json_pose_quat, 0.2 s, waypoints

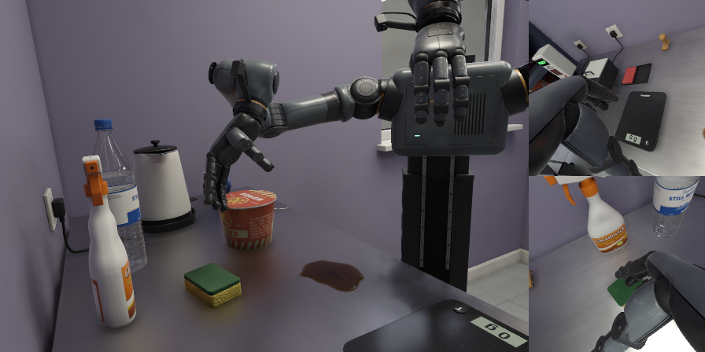R 657 -390 197, 57 48 -67, 12 -85 -51, 96, tips 17 -13 122, 29 106 123, 6 107 125, -18 107 121. L 600 -93 300, 0 0 -100, -100 0 0, 96, tips 17 13 122, 29 -106 123, 6 -107 125, -18 -107 121. Camera 1204 -143 339, -92 -33 -22, -33 94 -7
{"right": {"position": [0.657, -0.390, 0.197], "rotation": [0.269, -0.913, 0.025, -0.304], "gripper": 0.096, "thumb": [0.017, -0.013, 0.122], "index": [0.029, 0.106, 0.123], "middle": [0.006, 0.107, 0.125], "ring": [-0.018, 0.107, 0.121]}, "left": {"position": [0.600, -0.093, 0.300], "rotation": [0.000, -0.707, 0.707, 0.000], "gripper": 0.096, "thumb": [0.017, 0.013, 0.122], "index": [0.029, -0.106, 0.123], "middle": [0.006, -0.107, 0.125], "ring": [-0.018, -0.107, 0.121]}}

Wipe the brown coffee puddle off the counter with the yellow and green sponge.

{"right": {"position": [0.658, -0.389, 0.182], "rotation": [0.218, -0.936, -0.106, -0.254]}, "left": {"position": [0.599, -0.093, 0.300]}}
